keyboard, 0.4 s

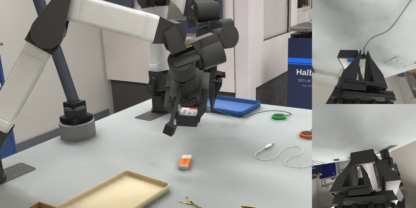R 58 318 982, 13 70 70, -97 -5 23, 52. L 121 316 1071, -10 96 -24, 93 0 -37, 16. Camera 392, -2 27 96, 100 7 0

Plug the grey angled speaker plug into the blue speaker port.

R> x10 L> a2 r18 w4 j1
